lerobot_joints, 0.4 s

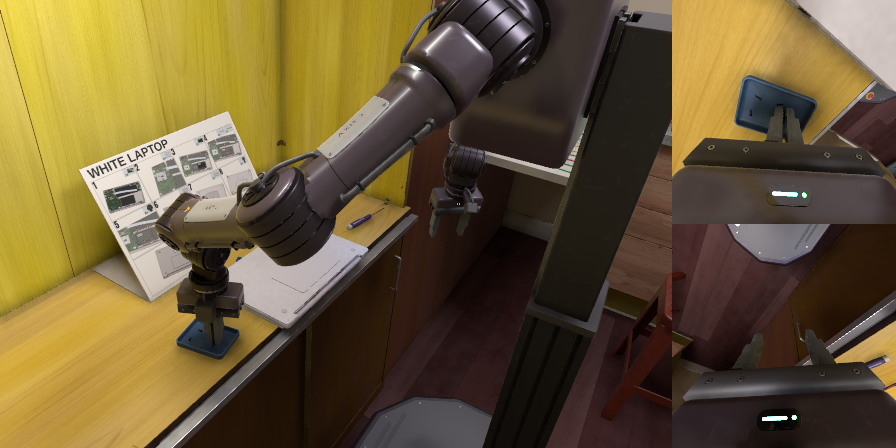R joints 0 63 -66 122 -31 -64 -27, 193 -225 817, 11 -13 -99, 74 67 0, 60. L joints 32 47 -58 70 -61 -28 -149, 440 334 776, 0 0 -100, -89 -45 0, 4. Torso joints 863. Base. Camera -107 846 1501, 42 -73 -54, -85 -52 5
{"right_j1.pos": 0.3, "right_j2.pos": 62.7, "right_j3.pos": -66.4, "right_j4.pos": 121.8, "right_j5.pos": -31.1, "right_j6.pos": -64.0, "right_j7.pos": -26.7, "right_grip.pos": 55, "left_j1.pos": 32.0, "left_j2.pos": 46.9, "left_j3.pos": -58.1, "left_j4.pos": 69.7, "left_j5.pos": -60.6, "left_j6.pos": -27.5, "left_j7.pos": -148.6, "left_grip.pos": 3, "t1.pos": 863.3, "forward.pos": 0.0, "left.pos": 0.0, "turn_left.pos": 0.0}

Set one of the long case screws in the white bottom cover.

{"right_j1.pos": 0.3, "right_j2.pos": 62.7, "right_j3.pos": -66.4, "right_j4.pos": 121.8, "right_j5.pos": -31.1, "right_j6.pos": -64.0, "right_j7.pos": -26.7, "right_grip.pos": 55, "left_j1.pos": 33.0, "left_j2.pos": 47.7, "left_j3.pos": -57.4, "left_j4.pos": 71.8, "left_j5.pos": -63.3, "left_j6.pos": -28.0, "left_j7.pos": -146.6, "left_grip.pos": 5, "t1.pos": 863.3, "forward.pos": 0.0, "left.pos": -0.1, "turn_left.pos": 0.0}
